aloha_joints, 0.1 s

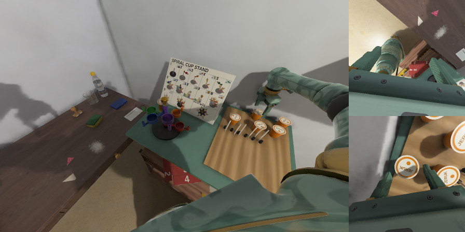R joints 61 74 -67 56 106 -91 -63, 399 -681 95, -4 -14 -99, -96 29 0, 71. L joints 112 78 -83 117 -130 140 -130, 361 387 347, 0 0 -100, 89 -45 0, 110. Torso joints 384. Base. Camera 124 -28 579, 62 -24 -75, -36 -93 0
[1.953, 1.369, -1.452, 2.034, -2.268, 2.446, -2.276, 1.00, 1.063, 1.283, -1.174, 0.982, 1.854, -1.588, -1.102, 0.64, 0.384, 0.000, 0.000, 0.000]

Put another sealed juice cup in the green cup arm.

[1.953, 1.368, -1.453, 2.033, -2.269, 2.446, -2.275, 1.00, 1.048, 1.268, -1.174, 0.957, 1.846, -1.563, -1.122, 0.64, 0.384, 0.000, 0.000, 0.000]
